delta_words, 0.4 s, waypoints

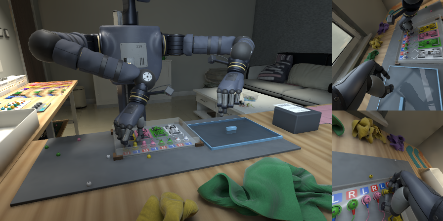R -107 302 579, 0 100 0, -46 0 -89, 12, tips 17 28 106, 18 66 108, 6 43 74, -10 41 66, -21 39 60. L 196 221 669, -1 100 0, 54 0 84, 7, tips 15 -31 125, 16 -63 126, 6 -43 74, -10 -40 66, -21 -39 59. Base. Camera 324, -1 30 95, 100 2 0

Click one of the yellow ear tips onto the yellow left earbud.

R right 6 up 17 away 11 open 1t500500500i500501500m500500500r500499500l500500500 L right 0 tipright 1 open 1t499501500i500501500m500500499r500500500l501500499 B500500500
